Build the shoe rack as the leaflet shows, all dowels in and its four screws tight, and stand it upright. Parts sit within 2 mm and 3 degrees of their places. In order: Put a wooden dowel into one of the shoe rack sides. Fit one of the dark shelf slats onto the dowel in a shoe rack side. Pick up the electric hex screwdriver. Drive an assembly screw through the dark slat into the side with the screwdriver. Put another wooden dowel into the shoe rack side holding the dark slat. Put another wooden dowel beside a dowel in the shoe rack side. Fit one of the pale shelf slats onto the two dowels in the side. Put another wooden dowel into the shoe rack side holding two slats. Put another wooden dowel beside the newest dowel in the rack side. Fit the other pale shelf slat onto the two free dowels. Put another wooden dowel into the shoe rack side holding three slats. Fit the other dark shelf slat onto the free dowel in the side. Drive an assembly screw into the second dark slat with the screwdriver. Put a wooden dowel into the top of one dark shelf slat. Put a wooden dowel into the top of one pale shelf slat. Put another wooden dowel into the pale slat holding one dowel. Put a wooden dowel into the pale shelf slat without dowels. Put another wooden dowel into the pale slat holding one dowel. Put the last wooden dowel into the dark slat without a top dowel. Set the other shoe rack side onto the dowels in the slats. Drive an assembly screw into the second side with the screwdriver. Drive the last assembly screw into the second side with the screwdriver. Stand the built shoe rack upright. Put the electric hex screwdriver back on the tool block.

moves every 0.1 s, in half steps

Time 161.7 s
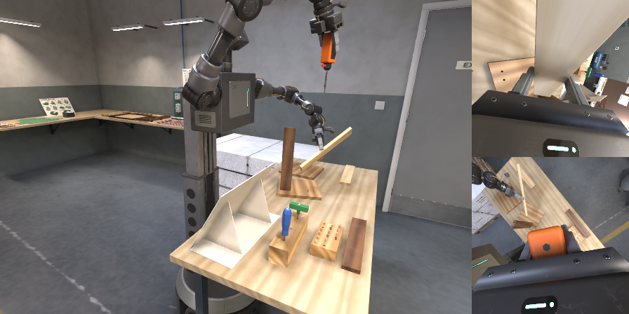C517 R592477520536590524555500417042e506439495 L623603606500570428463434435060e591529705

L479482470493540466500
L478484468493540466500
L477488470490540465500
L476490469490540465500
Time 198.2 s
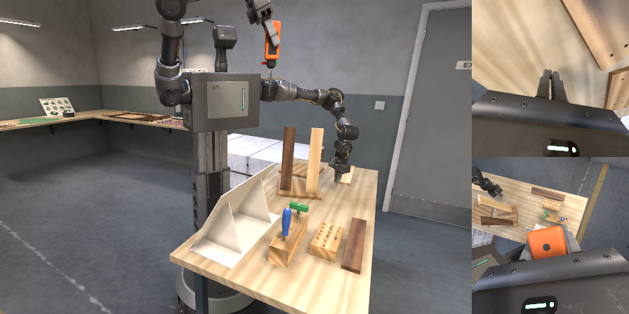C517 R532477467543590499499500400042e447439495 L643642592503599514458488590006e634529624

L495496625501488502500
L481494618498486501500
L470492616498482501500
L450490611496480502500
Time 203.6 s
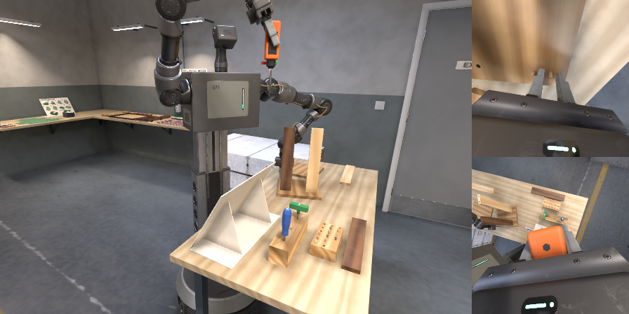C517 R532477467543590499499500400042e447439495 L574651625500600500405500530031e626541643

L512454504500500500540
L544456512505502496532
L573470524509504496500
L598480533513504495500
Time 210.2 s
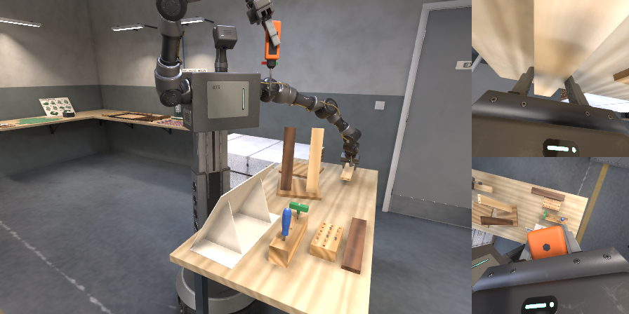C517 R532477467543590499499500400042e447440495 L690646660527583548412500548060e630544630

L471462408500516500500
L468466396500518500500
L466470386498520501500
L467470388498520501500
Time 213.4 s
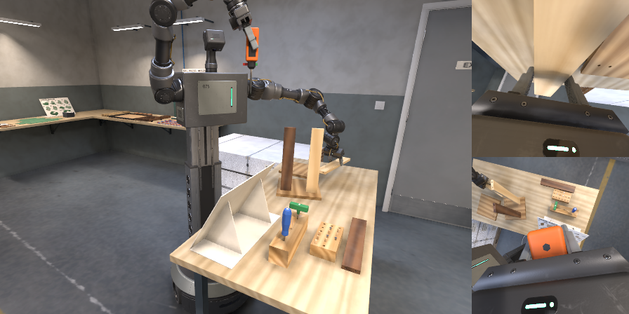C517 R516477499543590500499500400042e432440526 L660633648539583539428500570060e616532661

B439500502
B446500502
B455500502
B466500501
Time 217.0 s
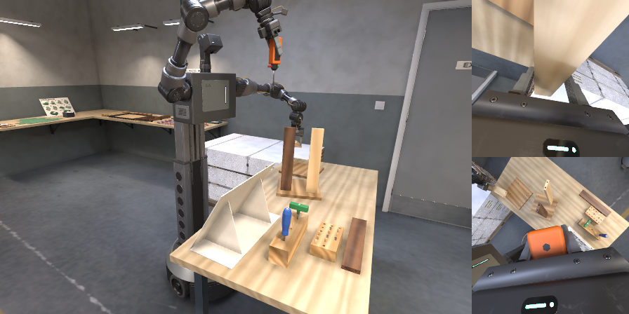C517 R545477555540590516537500407042e457439548 L612622720511597522406503534060e573525748

L458462381458496513500
L457464379458496513500
L456468377458496513500
L457468375456496514500
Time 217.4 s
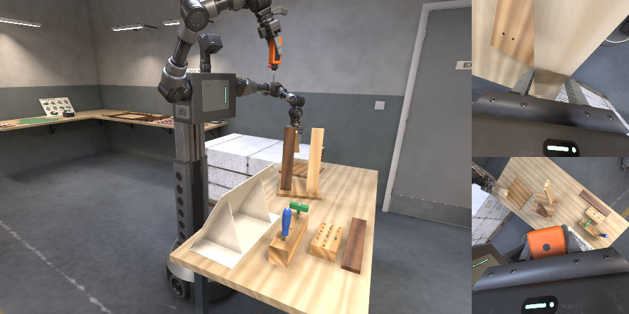C517 R545477555540590516537500407042e457439548 L603614694502600490405504529060e572523749

L455472376456496514500
L457474373455496512500
L455478376455496512500
L455480374453496513500
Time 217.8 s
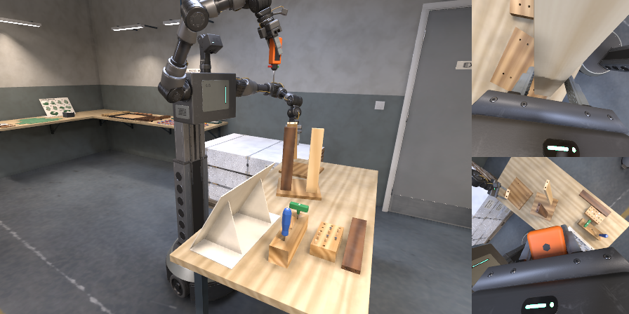C517 R545477555540590516537500407042e457439548 L595610673495594466403504526060e573525748

L455484376454496515500
L458486377456496514500e515522479
L459490379455496512500e517526473
L461492384457494511500
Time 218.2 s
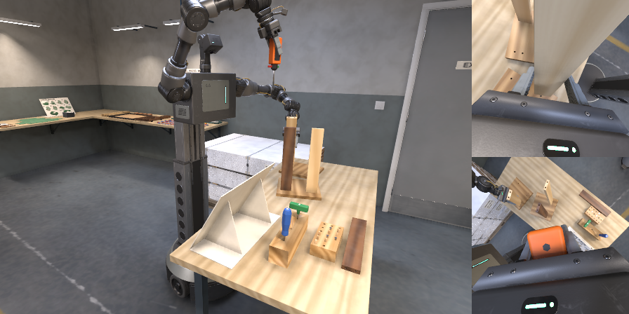C517 R545477555540590516537500407042e457440548 L587607649488579440403502522060e576529744

L463496399461496511500
L470498415469496508500
L477498434474498506500
L483500453482498503500
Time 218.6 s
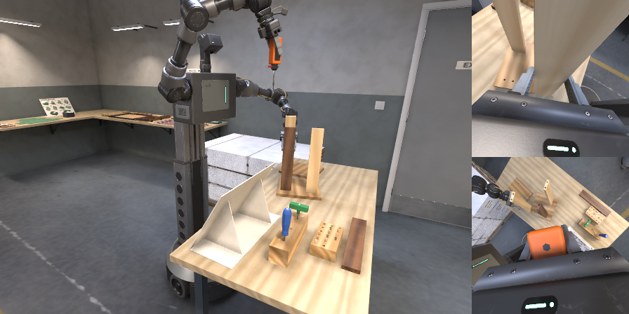C517 R545477555540590516537500407042e457439548 L579607628485560421402500519060e578537738

L490500471488498503500
L491500484
L497498493496500502500
hold
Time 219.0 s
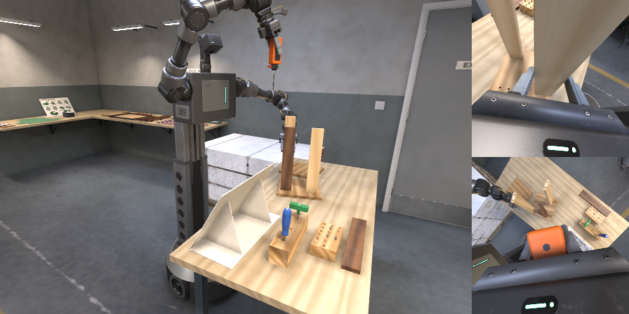C517 R545477555540590516537500407042e457439548 L578607624484555418402500519060e579540736

hold
hold
L501504502
L503510501499500498500
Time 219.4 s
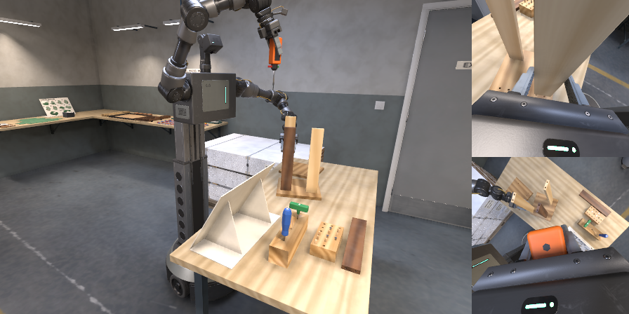C517 R545477555540590516537500407042e457439548 L578607624484555418402500519060e579540736

L503514503499502498500
L503514503
L503516501
L500518500
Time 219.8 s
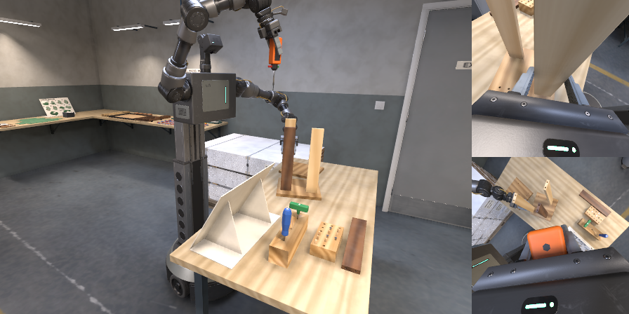C517 R545477555540590516537500407042e457439548 L579611624484555418402500520060e579541735

L500516500
L498510501
L498508501
L498510501
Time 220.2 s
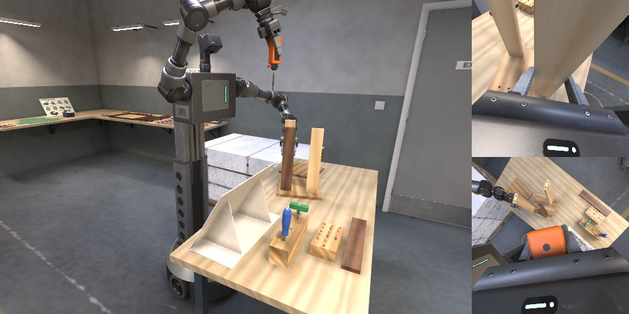C517 R545477555540590516537500407042e457439548 L579612624484555418402501520060e579543735

hold
L500510500500500500500
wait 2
L498514501
L498522501
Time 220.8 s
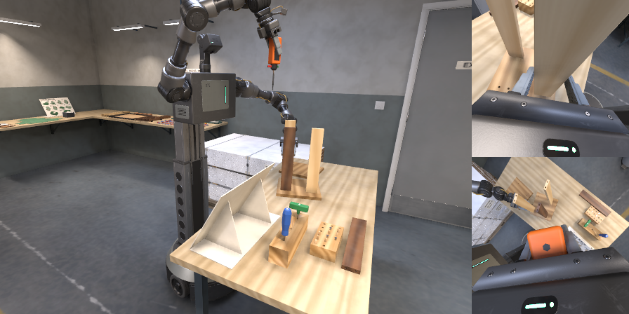C517 R545477555540590516537500407042e457439548 L579613624484554418402501520060e579543735

L500524500
L500524500
L498528501
L498532501
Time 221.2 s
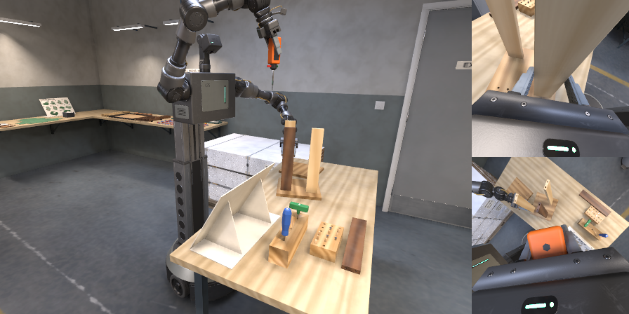C517 R544477555540590516537500407042e457439548 L579613624483553417402501520060e579544735

hold
hold
hold
L499522503
L499516503
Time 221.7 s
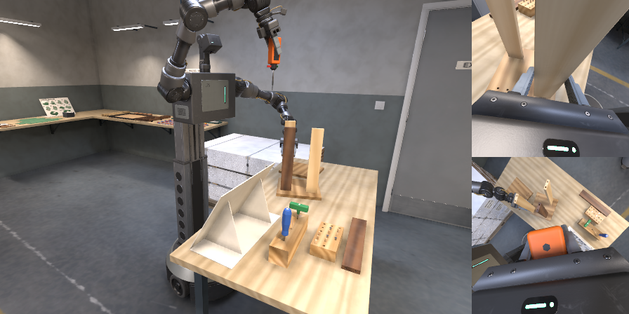C517 R545477555540590516537500407042e457440548 L579614624483552416402501520060e578544735

L499512503
L499510503
L499506503
L498502501506500500518
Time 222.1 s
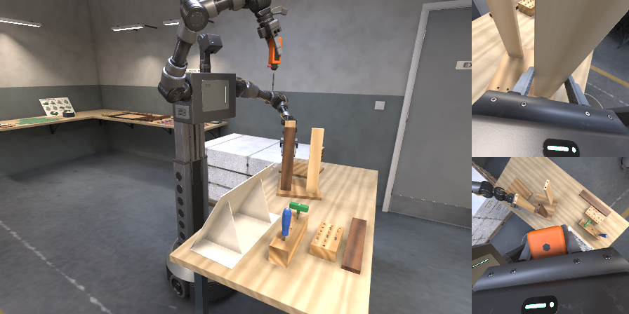C517 R545477555540590516537500407042e457440548 L579614624483553417402501520060e578544735

hold
L500500500
hold
L499498503
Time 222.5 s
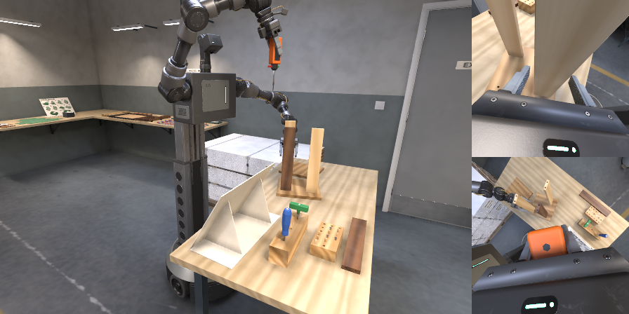C517 R545477555540590516537500407042e457439548 L579614624483554418402500520078e579543735

L499494509
L502490516
L507480532
L507468545500500500460
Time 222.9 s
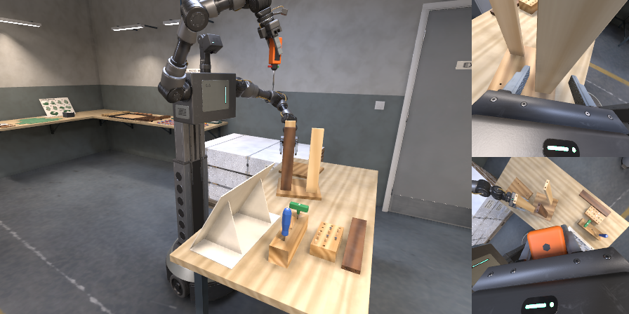C517 R545477555540590516537500407042e457439548 L580611628484555418402501520078e578541737

L508446551501502497460
L505426550505504496460
L500404537507508495500
L496392523510510494500
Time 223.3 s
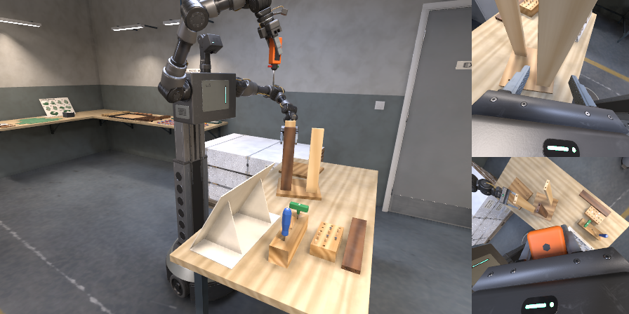C517 R545477555540590516537500407042e457439548 L581595637483558420403503523078e574530746

L492384512511512491500
L487382510513514490460
L481382506513516490460
L475380502515516489460
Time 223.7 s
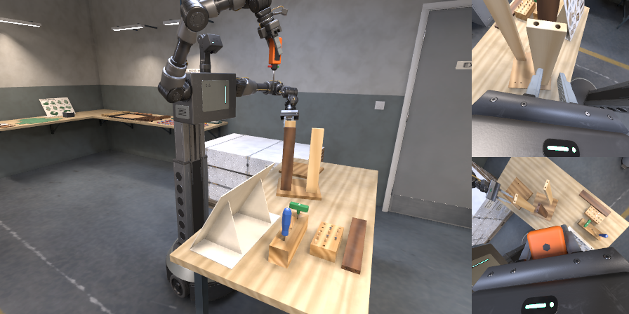C517 R545477555540590516537500407042e457439548 L578572639480566427406507532023e572521749

L466382497519518488470
L457388490523520486500e547474442
L445398477525526483500
L435408468530530479500
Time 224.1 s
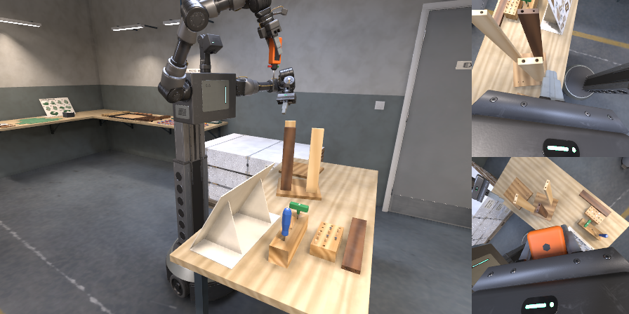C517 R545477555540590516537500407042e457440548 L571553637478576439411510544000e580516739

L431434457532532478500e573426351
L435458451533532476500e557404343
L449490450535532475500e536398345
L466510453535534475500e517404351
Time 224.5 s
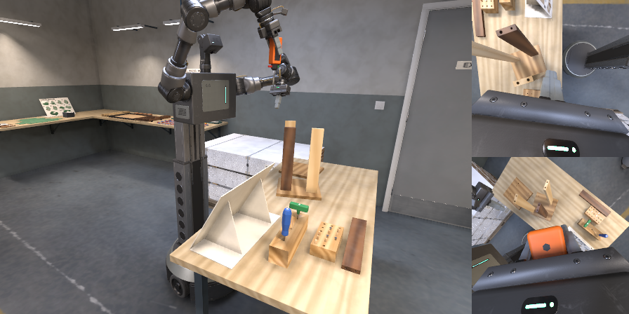C517 R545477555540590516537500407042e457439548 L559544629481591462425512565000e592500710

L497530460535534475500e503420369
L526538470533534476500e492432391
L559540485530530477500e486444424
L579534498527526480500e484450450
